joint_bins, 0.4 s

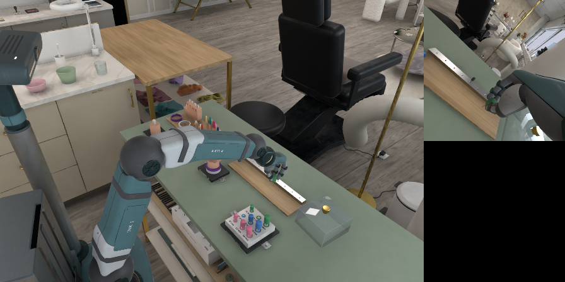R joints -16 17 98 24 0, 630 177 103, 5 1 -100, 96 28 6, 7, tips 15 36 124, 24 57 125, 6 59 125. Torso joints 476. Camera 160 -538 870, 26 76 -59, 94 -33 -1

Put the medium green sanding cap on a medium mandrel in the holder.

145 84 184 117 129 0 128 128 128 128 128 128 128 128 128 128
